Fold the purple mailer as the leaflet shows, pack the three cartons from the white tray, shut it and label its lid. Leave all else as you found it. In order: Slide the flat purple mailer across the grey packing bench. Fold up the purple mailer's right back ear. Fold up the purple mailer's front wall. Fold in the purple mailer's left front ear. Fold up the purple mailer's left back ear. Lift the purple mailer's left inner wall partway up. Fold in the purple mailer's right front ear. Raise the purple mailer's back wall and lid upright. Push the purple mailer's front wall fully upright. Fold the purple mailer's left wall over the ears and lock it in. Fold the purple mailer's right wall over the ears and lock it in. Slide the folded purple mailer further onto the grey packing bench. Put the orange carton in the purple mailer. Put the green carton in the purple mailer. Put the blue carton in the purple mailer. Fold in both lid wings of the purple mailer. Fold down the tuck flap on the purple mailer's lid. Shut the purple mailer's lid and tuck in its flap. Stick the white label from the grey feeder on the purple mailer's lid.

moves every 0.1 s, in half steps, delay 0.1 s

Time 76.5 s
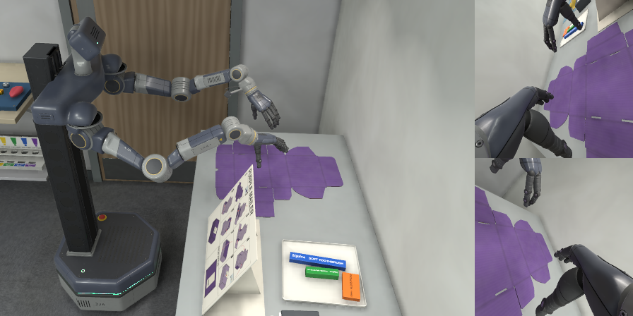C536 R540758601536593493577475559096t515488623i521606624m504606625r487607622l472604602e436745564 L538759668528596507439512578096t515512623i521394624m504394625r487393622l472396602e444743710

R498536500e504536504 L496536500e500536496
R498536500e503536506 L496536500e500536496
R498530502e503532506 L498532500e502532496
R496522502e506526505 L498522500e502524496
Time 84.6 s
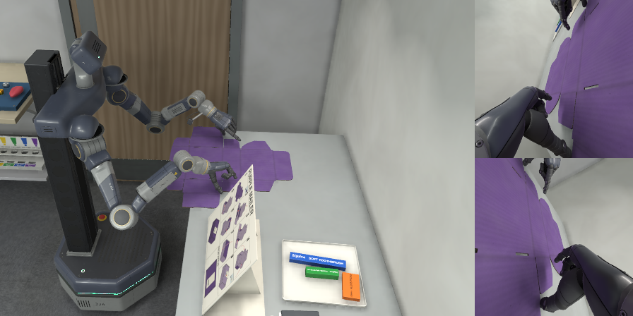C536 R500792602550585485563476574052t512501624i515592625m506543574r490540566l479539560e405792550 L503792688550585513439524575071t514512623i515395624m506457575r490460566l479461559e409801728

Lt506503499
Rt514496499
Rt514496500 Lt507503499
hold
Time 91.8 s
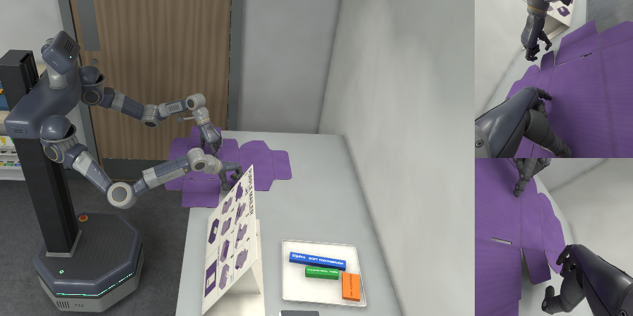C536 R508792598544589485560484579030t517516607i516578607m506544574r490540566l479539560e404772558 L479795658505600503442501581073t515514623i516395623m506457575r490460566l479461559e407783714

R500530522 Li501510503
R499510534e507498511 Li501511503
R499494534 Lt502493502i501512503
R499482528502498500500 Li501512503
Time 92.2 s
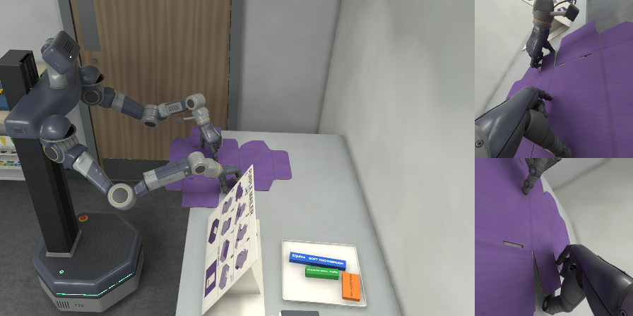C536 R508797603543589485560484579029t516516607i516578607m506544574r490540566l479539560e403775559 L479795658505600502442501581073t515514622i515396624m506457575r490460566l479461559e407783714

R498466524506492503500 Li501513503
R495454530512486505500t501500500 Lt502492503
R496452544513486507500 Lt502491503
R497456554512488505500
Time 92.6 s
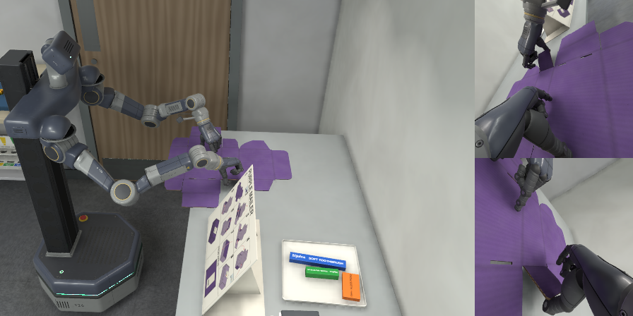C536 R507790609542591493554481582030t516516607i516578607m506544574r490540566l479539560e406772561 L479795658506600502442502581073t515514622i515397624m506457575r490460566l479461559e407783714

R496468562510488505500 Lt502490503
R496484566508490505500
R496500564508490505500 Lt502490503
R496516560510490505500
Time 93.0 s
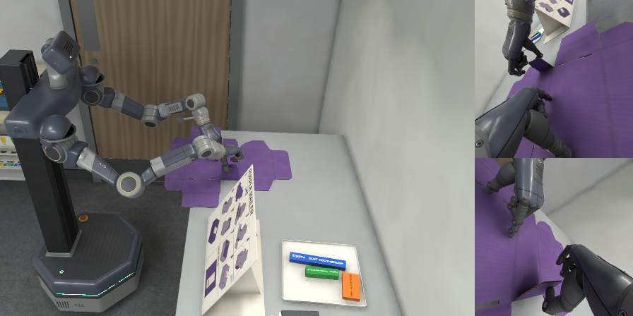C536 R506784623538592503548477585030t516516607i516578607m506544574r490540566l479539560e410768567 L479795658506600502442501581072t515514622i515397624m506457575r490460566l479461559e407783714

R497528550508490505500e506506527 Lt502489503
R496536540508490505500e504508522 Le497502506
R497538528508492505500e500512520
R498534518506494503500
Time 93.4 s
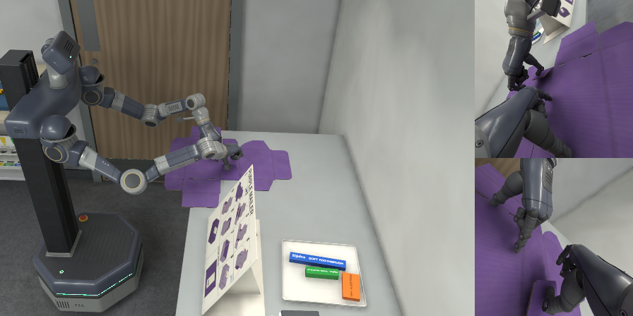C536 R506791634534593512542474587030t516516607i516578607m506544574r490540566l479539560e412769573 L479795658505600502442501581072t515513623i515397624m506457575r490460566l479461559e407783714

R497520510 Lt502489503
R498502502
R500486496
R501468490500500500500 Lt502488503
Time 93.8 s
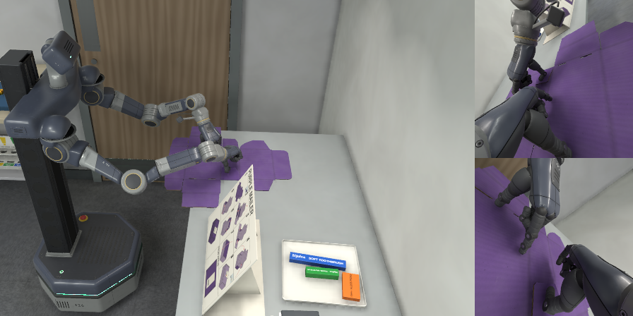C536 R505794636533593514541472587030t516516607i516578607m506544574r490540566l479539560e412771575 L479795658505600502442501581072t515513623i515397624m506457575r490460566l479461559e407783715

R499454484
R500452482
R499470488
hold
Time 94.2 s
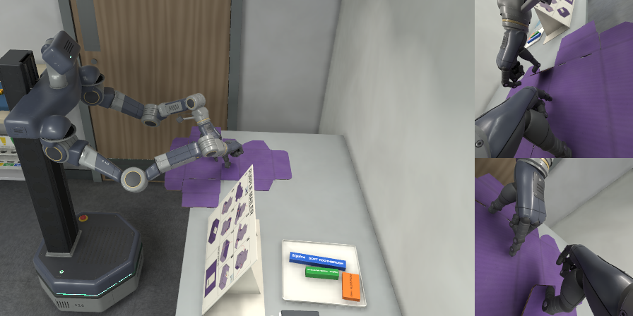C536 R506784632533593514541472587030t516516607i516578607m506544574r490540566l479539560e413767574 L479795658505600502442501581071t515513623i515397624m506457575r490460566l479461559e407783715

R500500500
Lt503489503i502512503
Lt502490503
Lt502491502
Lt502492502
hold
Lt501493502
R496490500502502500500
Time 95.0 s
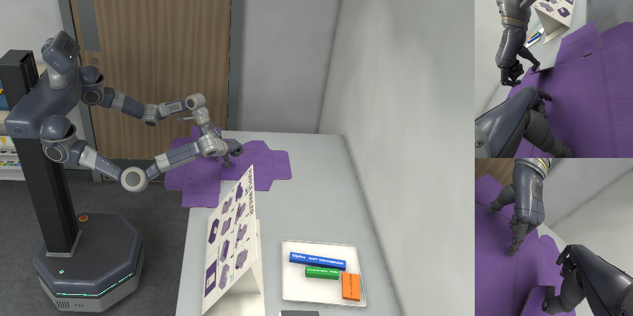C536 R506784632533593514541472587030t516516607i516578607m506544574r490540566l479539560e413766574 L479795658505600502442501581072t515514622i516397624m506457575r490460566l479461559e407783715

R486460495506510499500 Lt501494502
R471442491510518497500 Lt501494501
R442466497512522497500e467534447 Li501511503
R419498505514524497500
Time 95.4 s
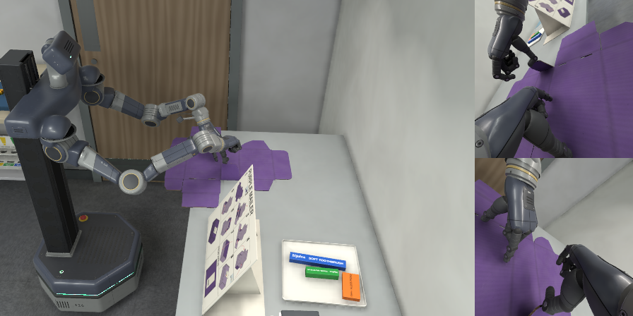C536 R502777631535592516547468582030t516516607i516578607m506544574r490540566l479539560e411768569 L479795658506600502442502581072t515514622i516397625m506457575r490460566l479461559e407783715

R409512510514524497500
R407516511514522497500
R407520511514522497500
R409520510514522497500
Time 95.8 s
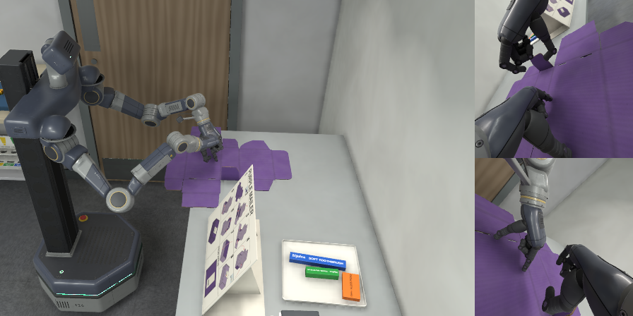C536 R484778632541589518560458569030t516516607i516578607m506544574r490540566l479539560e399782560 L479795658505600502442501581071t515513622i515397625m506457575r490460566l479461559e407783715

R409520510512522497500
R407520509512522499500e432568518
R407522509512522499500e427568527
R407522509512524497500e418568541 Li501511502
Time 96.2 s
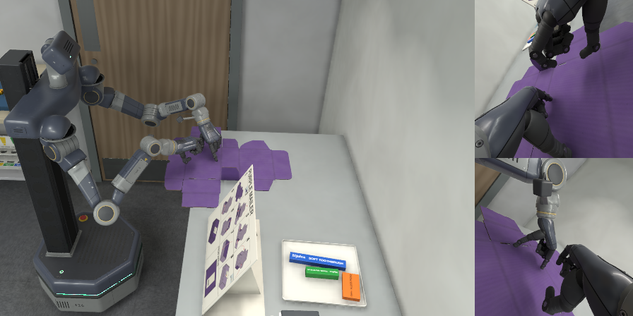C536 R463782634547586520569450552030t516516607i516578607m506544574r490540566l479539560e384799561 L479795658505600502442501581071t515513622i515397625m506457575r490460566l479461559e407783715

R407522509512524497500
R415524508512520499500
R443530505508512501500
R468536503502506500500e411526550 Lt502495501i501512503
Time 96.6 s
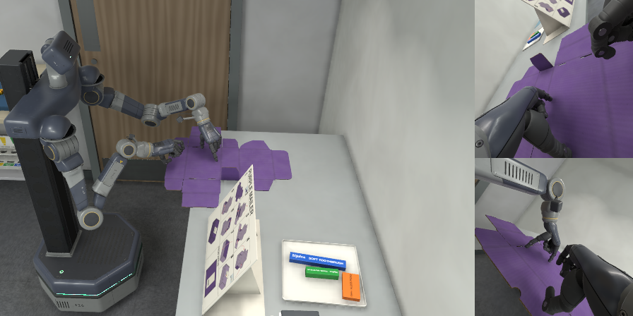C536 R443786636553582521575443534030t516516607i516578607m506544574r490540566l479539560e362814573 L479795658505600502442501581071t515513622i515397624m506457575r490460566l479461559e407783715

R476540502500504502500 Lt502495501
R482538502502504500500
R492540503
R502540504
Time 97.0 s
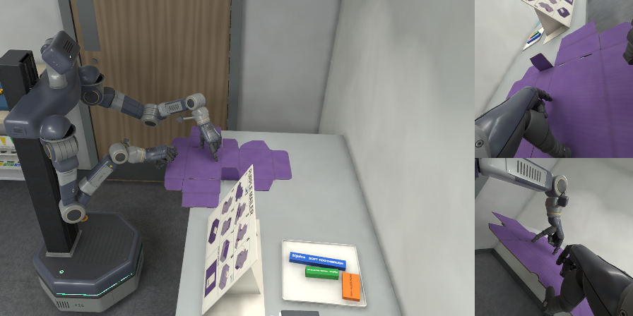C536 R437795636554582521576442529030t516516607i516578607m506544574r490540566l479539560e333817599 L479795658505600502442501581071t515513622i515398625m506457575r490460566l479461559e407783715

R518526502
R530510499
R532500497
R524490498500500502500e586500394
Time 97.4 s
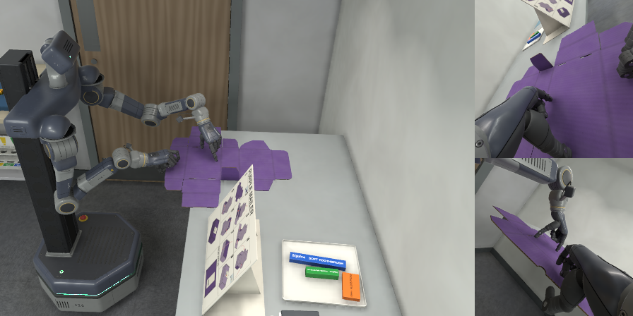C536 R441799637554582520576442529030t516516607i516578607m506544574r490540566l479539560e335818596 L479795658505600502442501581070t515512622i515398625m506457575r490460566l479461559e407783715

R512476499500500504500
R504462502497500506500
R508450501497500510500
R518444502497500510500
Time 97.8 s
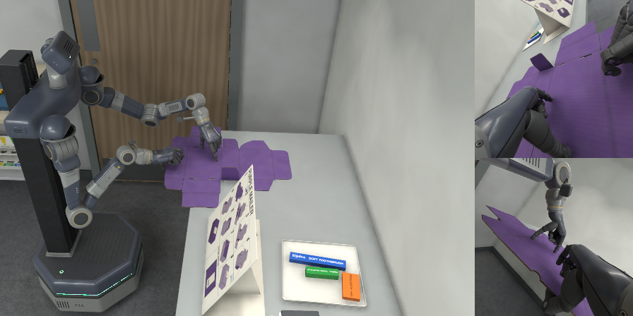C536 R444795637552584519578445530030t516515607i516578607m506544574r490540566l479539560e355816576 L479795658505600502442501581070t515512622i515398625m506457575r490460566l479461559e407783715

R530444501495500510500
R542450502495500512500t499502499
R552460503495500514500
R558470501495500514500t499503498
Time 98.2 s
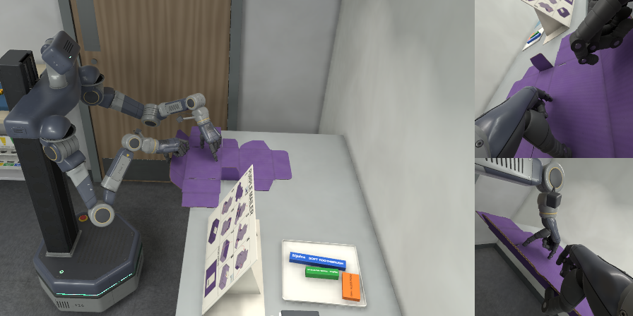C536 R451784637544588517582452531032t516514608i516578607m506544574r490540566l479539560e380805569 L479795658505600503442501581070t515513622i515398625m506457575r490460566l479461559e407783715

R564482502495500512500e562448498
R564498500495500512500e546456500
R560512500495502512500t498503498e532470503
R554520499497502510500e522480506
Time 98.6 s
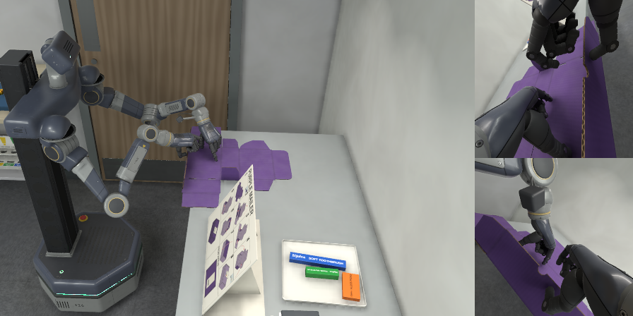C536 R463780637535593514586462533030t517516607i516578607m506544574r490540566l479539560e395793569 L479795658505600502442501581070t515512622i515398625m506457575r490460566l479461559e407783715

R544526500497500508500
R532524499497500506500
R516514499
R508506499 Li501510502
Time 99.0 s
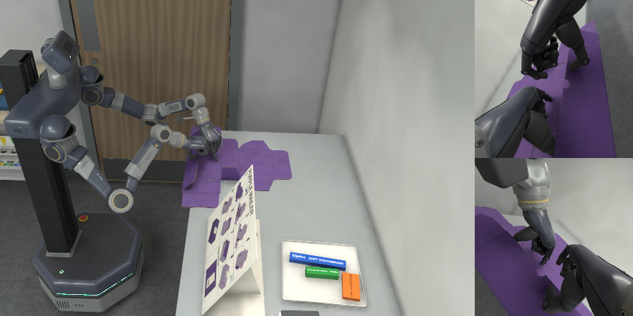C536 R472784637529595512589469533029t516516607i516578607m506544574r490540566l479539560e399790570 L479795658505600502442501581070t515512622i515399625m506457575r490460566l479461559e407783715

R500494498t498501499
R502478498498496502500
R514460497495484510500
R521456494491476513500 L499508508502498502500
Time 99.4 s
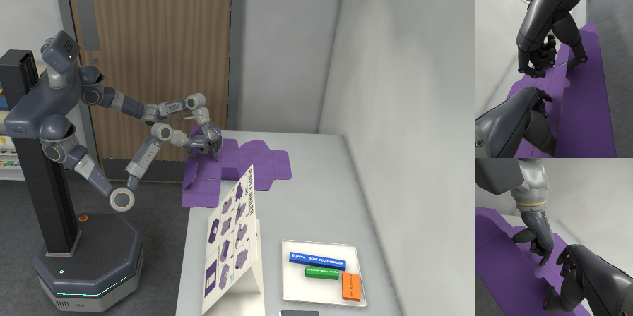C536 R473782637528595511589470534028t515517606i516578607m506544574r490540566l479539560e400788570 L479795658505600502442501581070t515512622i515399625m506457575r490460566l479461559e407782715

R509466491489472511500t500499500 L502474516502494504500
R493482491487468505500t500494507i499506509 L501438528500490502500t500486503i500514502
R484500497486466499500t501489514i499514518 L494412538498488500500t499485499i499510493
R480516502484466497500t499482517i499515516 L486410547498490502500t499485493i499506491
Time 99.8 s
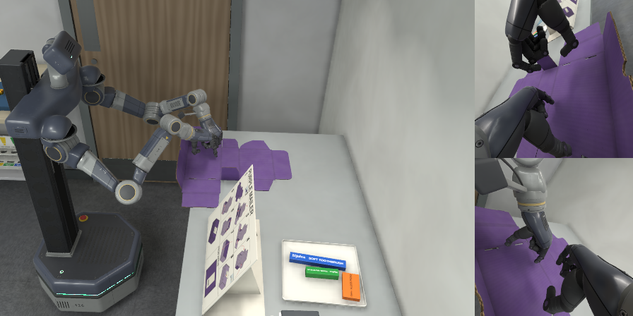C536 R475775635518598508582481555030t515516608i516579610m506544574r490540566l479539560e406778569 L479789661503600502439500579058t516506624i516409627m506457575r490460566l479461559e409779716

R482524502484468497500t500485511 L481416554498490504500t500487499i500505500m500500499r500500499l500500499
R484524502484468497500t502491504i500504501e497498488 L475428554498490504500t499502501i499496502r500500501l501500500
R484524502484466495500t500497500 L460444540500490502500t500501497i500499497r500500501
R482522500484466495500t500499500 L451460526500492502500t500494498i500506500r500500499
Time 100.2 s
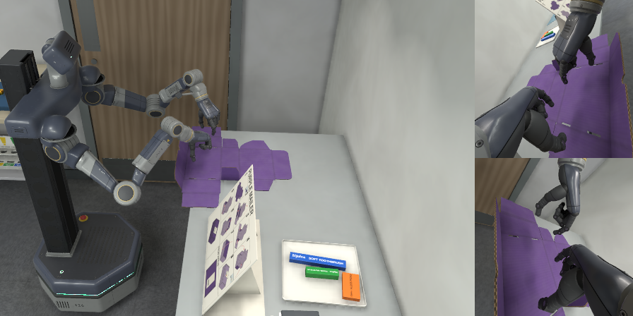C536 R471779636520598501564487576056t515498624i515595625m506544574r490540566l479539560e406777567 L475770672501600500432500574039t515490623i515415624m506457574r490460566l479461559e411772721

R482524500484466497500t499499500 L453476514500494502500t501479497i501519500m500500497r500500497l500500498e492500519
R484526502484466497500 L461488504500496502500t500501497i500499497m500500501r499500500l499500500
R486526503484468497500 L480496500t500500499i500501498m500499500r500499500
R488532501488474497500 Lt500494498i501506497m500500498r500499498l500500498
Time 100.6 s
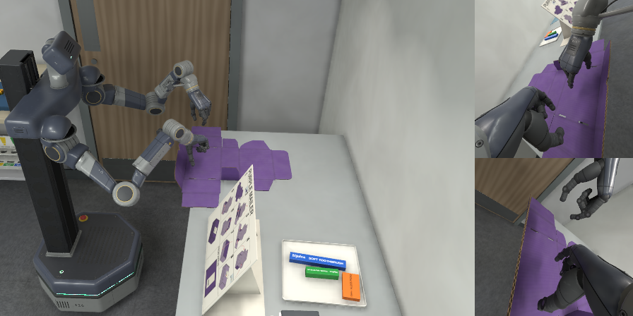C536 R468785636524597494541495591058t515497624i515596625m506544574r490540566l479539560e405778566 L466764676500600500429500570023t516480620i516427622m506457572r490460564l479461558e410772725

R492542501494486497500 Lt499507499i499494498m500500501r500500501l501500501
R494546499 Lt500504499i500496499m500500501r500500501l501500500
R496538500 L498498500t500498498i500501499m500500499r500500499l501500499
R498528500500500500500 Lt498505499i500495499m500500501r500500501l500500501
